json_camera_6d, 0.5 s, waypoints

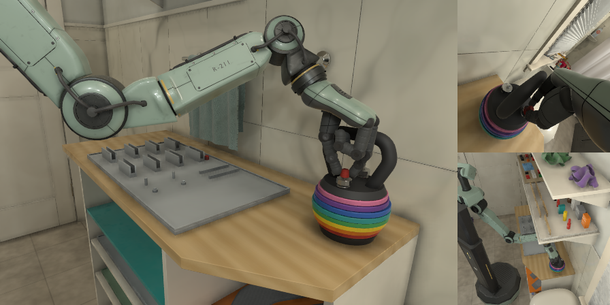R 220 28 581, 3 96 26, 87 10 -49, 2, tips 20 40 148, 23 69 151, 8 52 81, -13 48 72. Base. Camera 345, 1 -96 -29
{"arm": {"position": [0.220, 0.028, 0.581], "rotation": [0.495, -0.244, 0.834, 0.868, 0.104, -0.485], "gripper": 0.002, "thumb": [0.020, 0.040, 0.148], "index": [0.023, 0.069, 0.151], "middle": [0.008, 0.052, 0.081], "ring": [-0.013, 0.048, 0.072]}, "base": [0.000, 0.000, 0.000]}

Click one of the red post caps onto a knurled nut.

{"arm": {"position": [0.216, 0.011, 0.574], "rotation": [0.494, -0.245, 0.834, 0.869, 0.104, -0.484], "gripper": 0.006, "thumb": [0.020, 0.037, 0.148], "index": [0.022, 0.073, 0.150], "middle": [0.008, 0.052, 0.083], "ring": [-0.013, 0.048, 0.074]}, "base": [0.000, 0.000, 0.000]}
